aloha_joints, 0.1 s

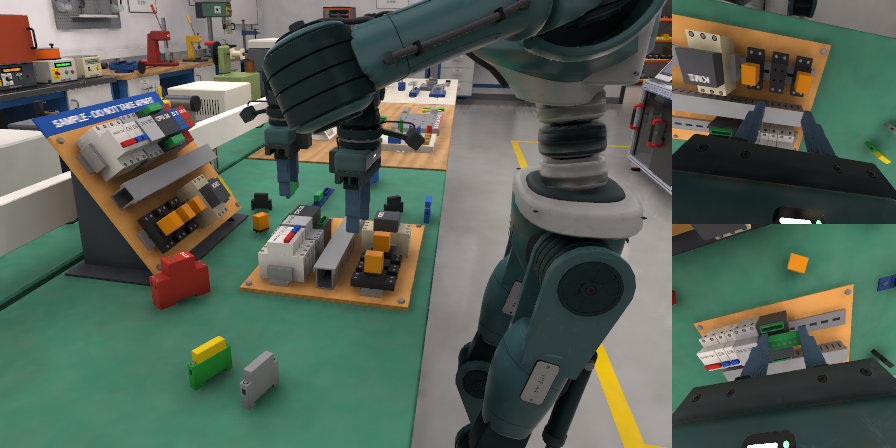R joints 74 17 -93 83 76 -82 69, 468 -35 123, -1 -1 -100, -2 -100 1, 39. L joints 69 36 -98 124 64 -84 -94, 308 100 120, 0 0 -100, 8 100 0, 51. Torso joints 493. Base. Camera 171 865 420, 21 -91 -37, -98 -22 0
[1.200, 0.634, -1.703, 2.171, 1.121, -1.460, -1.638, 0.46, 1.292, 0.293, -1.620, 1.448, 1.326, -1.424, 1.197, 0.35, 0.493, 0.000, 0.000, 0.000]

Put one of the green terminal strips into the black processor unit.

[1.161, 0.769, -1.657, 2.193, 1.108, -1.451, -1.380, 0.46, 1.264, 0.232, -1.633, 1.389, 1.303, -1.397, 1.205, 0.27, 0.494, 0.000, 0.000, 0.000]
